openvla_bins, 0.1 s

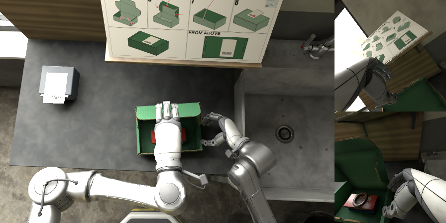R 128 71 1003, -68 19 71, 6 -95 30, 52, tips 13 17 134, 25 85 135, 6 85 135, -11 85 131. L 10 18 815, -5 -41 91, 6 91 41, 43, tips 14 -21 134, 25 -80 135, 6 -81 135, -12 -81 131. Base. Camera 1079, 1 -20 -98

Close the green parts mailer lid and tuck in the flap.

128 128 128 128 128 128 90 128 128 128 128 128 128 128 128 128 128 128 128 128 121 128 114 128 127 107 128 128 128 128 128 128 128 128 128 128 128 128 128 128 128
